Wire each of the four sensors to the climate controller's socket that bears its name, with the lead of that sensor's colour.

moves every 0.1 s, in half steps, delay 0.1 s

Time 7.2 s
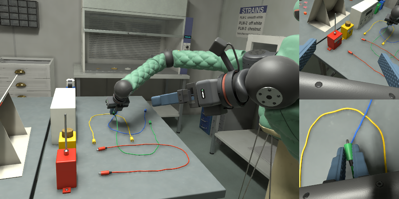C516 R456614561467577555586500551013e536543639 L514538382431537562569507572110e644605355

R469488507500464500500
R470488504500462500500
R473490506500462500500
R472490504498462502500
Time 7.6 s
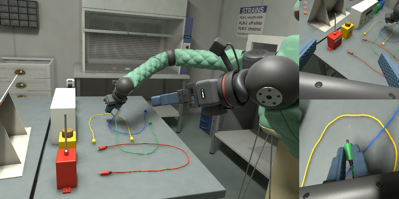C516 R449613563454577544568499573013e541541644 L514538382431537562569507572110e644605355

R472492502498464502500
R472494502500464500500
R472496502500462500500
R472494504498462500500
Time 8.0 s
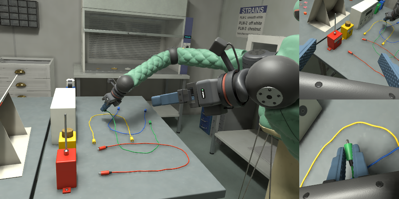C516 R442612563443577529546500589013e545539649 L514538382431537562569507572110e644605355

R472494502498464500500
R472496502500464500500
R473498500500462502500
R473498500498462502500
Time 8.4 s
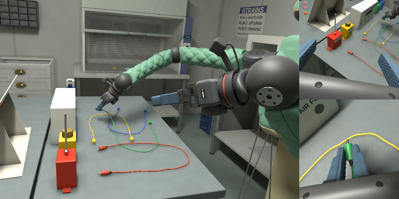C516 R436612564438577513520500598013e549538652 L514538382431537562569507572110e644605355

R473498500498464500500
R473498498500462500500
R474498495500464500500
R474500495500466500500
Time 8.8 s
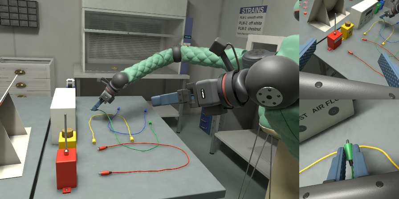C516 R430613564436577497495500600013e551537654 L514538382431537562569507572110e644605355

R469504496500472500500
R464506495500478500500
R472506496500488500500
R483502496
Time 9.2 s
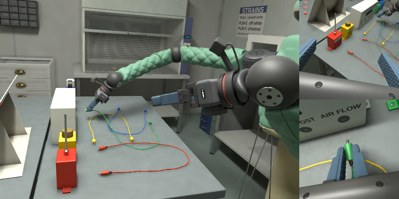C516 R422615563439577482473500596013e549538652 L514538382431537562569507572110e644605355

R495498497
hold
hold
hold
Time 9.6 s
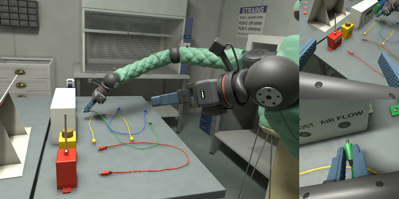C516 R420615562439577482472500596013e548538651 L514538382431537562569507572110e644605355

R491496496
R480496492500500502500
R474498491
R476496491
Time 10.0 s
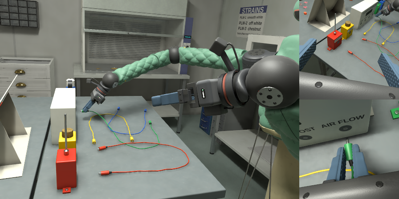C516 R417615561439577482472500596013e545540649 L514538382431537562569507572110e644605355

R480494492e472504475
R487494495
R485492495
R485496495500500502500
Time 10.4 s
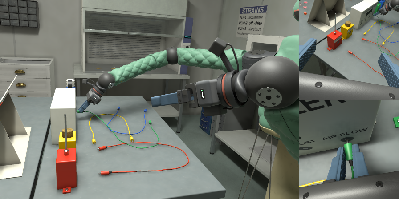C516 R413615560439577482472500596013e543540646 L514538382431537562569507572110e644605355

R483496496499500504500
R483496496
hold
R487496497
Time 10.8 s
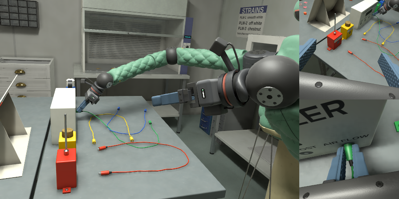C516 R411615560439577482472500596013e542540645 L514538382431537562569507572110e643605355

R487496497499502506500
hold
hold
R496496499499500504500
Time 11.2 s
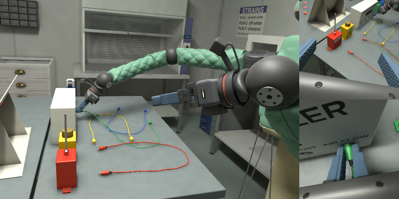C516 R411615560439577482472500596013e541540645 L514538382431537562569507572110e643605355

R502496502498500502500
R504496501
hold
hold
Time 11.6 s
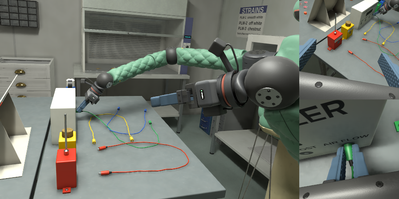C516 R411615560439577482472500596013e542540646 L514539382431537562569507572110e644605355

hold
hold
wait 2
R506496501
hold
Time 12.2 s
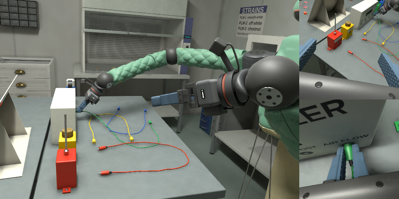C516 R411615560438577482472500596013e542540646 L514538382431537562569507572110e644605355

hold
R506496501502500500520
hold
hold
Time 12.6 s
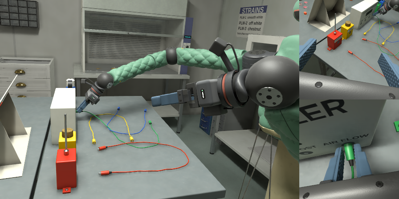C516 R411615560438577482472500596033e543540646 L514538382431537562569507572110e644605355

hold
hold
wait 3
R502494498
hold
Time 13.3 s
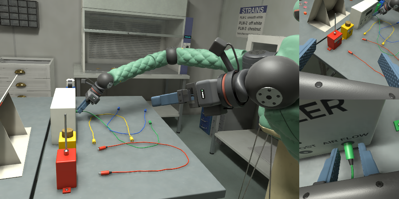C516 R412615560438577482472500596033e542540646 L514538382431537562569507572110e644605355

hold
hold
R513480501
R528464504500502500503
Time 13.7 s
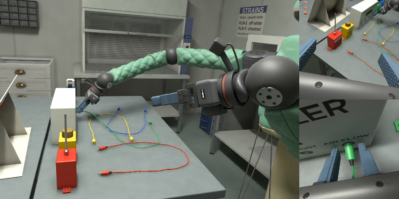C516 R412614560438577482472500596033e543540646 L514539382431537562569507572110e644605355

R553448507500510500500
R573444507500518500500
R575452505500526500500
R569466506500534498500
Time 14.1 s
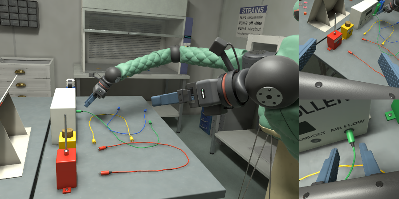C516 R425604561436577490484500599036e550537653 L514538382431537562569507572110e644605355

R566478504500538498500
R564482503500538500500
R568484504500540500500
R570486503500540498500
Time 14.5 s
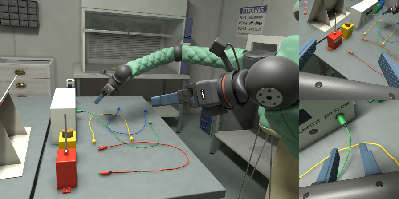C516 R439601562437577508513501599036e552536655 L514539382431537562569507572110e644605355

R570488503500538498500
R570490501502538500500
R572492501502540500500
R572496501500540498500
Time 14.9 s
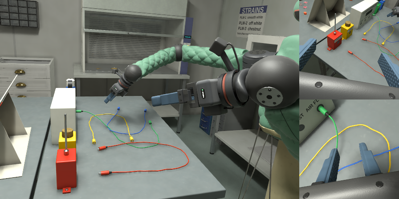C516 R454599562441577525540500592036e552536655 L514538382431537562569507572110e644605355

R572498501500538498500
R571498499500538498500
R573500499500540498500
R573504499502538498500
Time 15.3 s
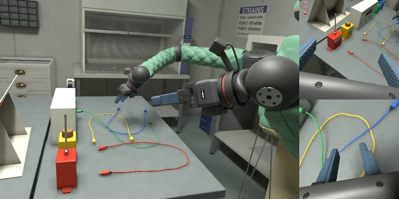C516 R469599562451578540565501576036e550536653 L514538382431537562569507572110e644605355

R573506499502538498500
R573506499500540498500
R573508497500540500500
R575510496500540500500
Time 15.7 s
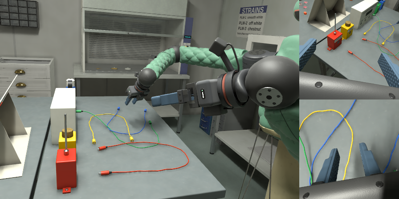C516 R484601562465578552583501555036e547538650 L514538382431537562569507572110e644605355

R573514497500540498500
R571516497500538498500
R563518497500532498500
R558518496500528498500e480504482
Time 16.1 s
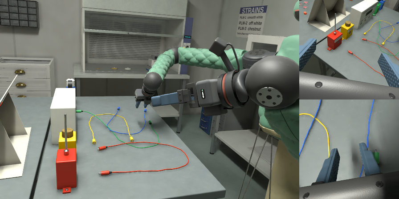C516 R498605561480578559595501531036e544540648 L514538382431537562569507572110e644605355

R554522497500524498500e480496482
R552532495500518500500e484504483
R546538496500512500500
R530532498
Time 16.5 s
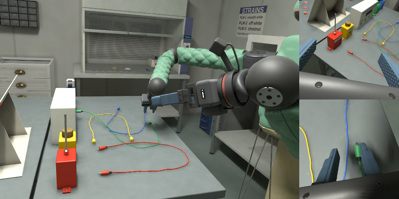C516 R509612560489578561599500517036e543540646 L514538382431537562569507572110e643605355

R512518499
R504506499
hold
hold
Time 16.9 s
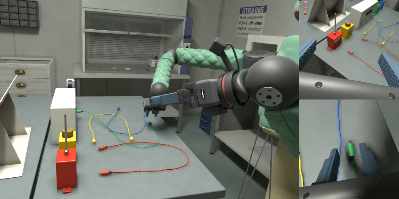C516 R510615560489578561599500517036e542541646 L514538382431537562569507572110e643605355

R500510508500504500486
R499526516500506500500
R499534515500504500500
R502532508500502500500
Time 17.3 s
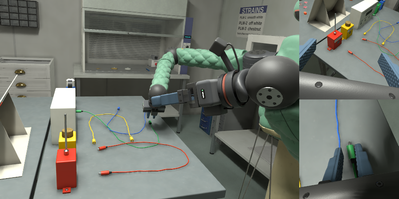C516 R509620562491578562599500514022e543541646 L514538382431537562569507572110e643605355

R503528503500502500500
R502522500
R502514500
R502506500
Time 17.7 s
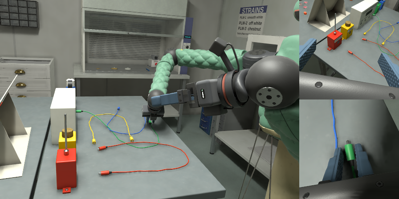C516 R509625563492578562599500513022e542542646 L514538382431537562569507572110e643605355

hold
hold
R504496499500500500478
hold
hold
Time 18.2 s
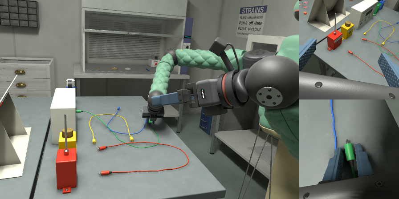C516 R509626563492578562599500513015e542542645 L514538382431537562569507572110e643605355

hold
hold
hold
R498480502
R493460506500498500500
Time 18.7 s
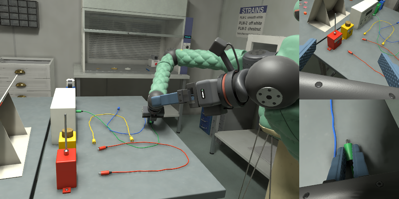C516 R509625563492578562599500513013e542542646 L514538382431537562569507572110e643605355

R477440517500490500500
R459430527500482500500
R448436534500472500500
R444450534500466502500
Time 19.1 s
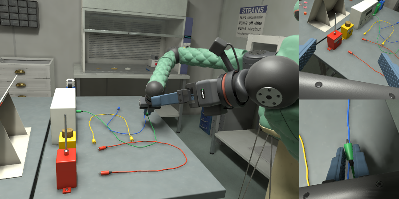C516 R501612568485579560597499526014e549538652 L514538382431537562569507572110e643605355

R442464535500464502500
R438470536500462502500
R438476534500462502500
R438478534500462502500
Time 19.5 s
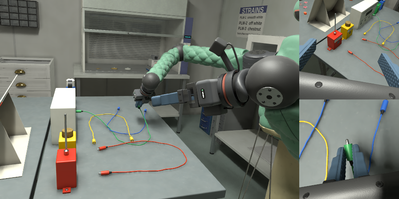C516 R488606576469578554586500551013e557535658 L514538382431537562569507572110e643605355

R436480536500462500500
R438484534500462500500e529498520 Le493498504
R437488532498464502500
R437488530498464502500
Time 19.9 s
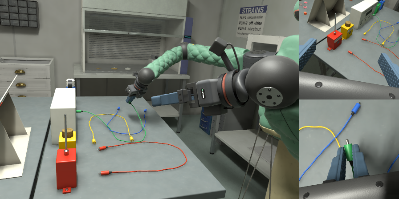C516 R473603583455579543569500572013e565533664 L514538382431537562569507572110e644605355

R435490532500462500500
R437492530500462500500
R437496530498464502500
R436498528498464502500
